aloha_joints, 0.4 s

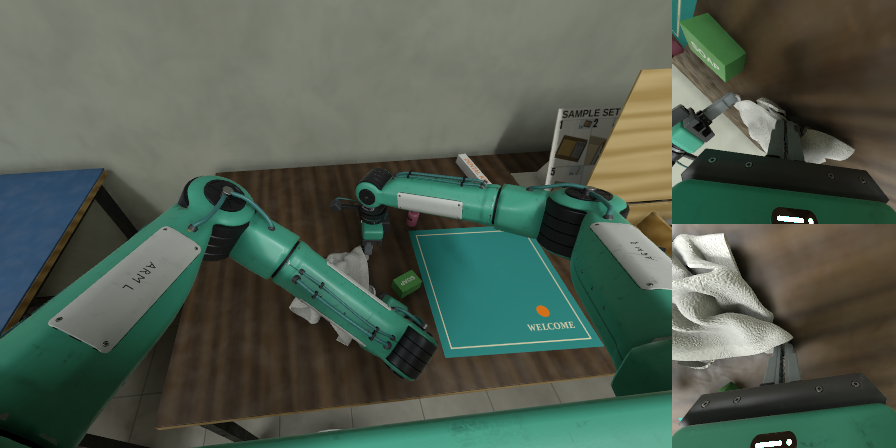R joints 69 28 -92 79 78 -77 -32, 620 -145 16, -9 2 -100, 99 -9 -9, 4. L joints 77 -14 -125 99 40 -98 4, 441 -104 35, 70 20 -68, -64 60 -48, 3. Torso joints 700. Base. Head -6 49. Camera 133 -10 688, 66 -6 -75, -10 -100 0
[1.345, -0.238, -2.188, 1.723, 0.699, -1.713, 0.073, 0.02, 1.203, 0.493, -1.611, 1.382, 1.362, -1.342, -0.561, 0.03, 0.700, 0.000, 0.000, 0.000, -0.099, 0.848]

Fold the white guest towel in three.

[1.456, -0.123, -2.080, 1.890, 0.729, -1.708, 0.070, 0.00, 1.284, 0.550, -1.588, 1.498, 1.371, -1.380, -0.524, 0.02, 0.701, 0.000, 0.000, 0.000, -0.099, 0.848]
